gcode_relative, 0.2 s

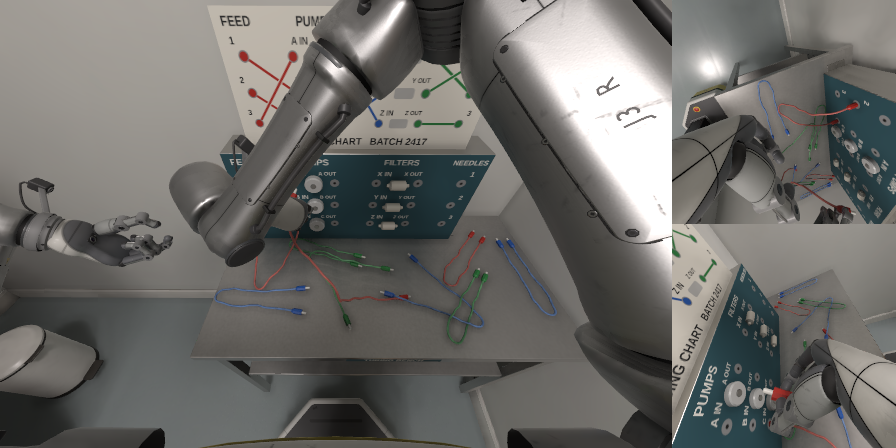R 541 108 343, 84 16 -52, -13 -87 -48, 0, tips 18 39 121, 19 63 123, 7 48 68, -11 47 61. L 446 359 339, 30 -95 0, 0 0 100, 17, tips 16 -28 122, 17 -74 123, 7 -47 80, -11 -44 71. Base. Head 0 46. Camera 135 4 686, 69 0 -72, 0 -100 0

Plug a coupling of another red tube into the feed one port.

T1 G91 G1 X21.3 Y41.0 Z-17.8 A4.3 B3.0 C4.3 S0.0
T2 G91 G1 X0.0 Y0.0 Z0.0 A0.0 B0.0 C0.0 S17.2
